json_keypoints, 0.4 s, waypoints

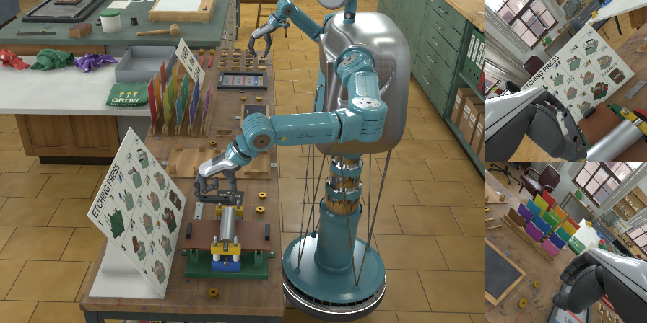R 345 -421 210, 0 0 -100, 100 0 0, 27, tips 14 26 124, 21 68 125, 4 68 125. L 448 628 211, 1 0 -100, -100 -2 -1, 47, tips 15 -4 125, 15 -88 126, 6 -45 63. Base. Camera 340 1636 949, 3 -85 -53, -100 -4 0
{"right": {"points": [344.9, -420.8, 330.0, 321.1, -420.4, 210.1, 368.3, -420.6, 210.0], "thumb": [14.5, 25.6, 124.0], "index": [21.0, 67.6, 125.1], "middle": [3.8, 67.9, 125.3]}, "left": {"points": [447.7, 628.6, 331.2, 414.7, 627.6, 211.0, 482.2, 628.8, 211.4], "thumb": [14.8, -4.0, 124.7], "index": [14.7, -88.5, 125.7], "middle": [6.1, -44.6, 62.7]}, "base": [0.0, 0.0, 0.000]}

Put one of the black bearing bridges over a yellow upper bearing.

{"right": {"points": [344.3, -420.8, 329.9, 320.5, -419.9, 209.9, 367.9, -420.7, 209.9], "thumb": [14.6, 25.5, 124.0], "index": [21.0, 67.2, 125.0], "middle": [3.8, 68.1, 125.4]}, "left": {"points": [420.4, 678.7, 284.8, 393.8, 678.6, 164.9, 446.6, 679.1, 164.8], "thumb": [16.2, -32.6, 122.2], "index": [17.2, -60.3, 122.5], "middle": [6.1, -44.7, 62.7]}}
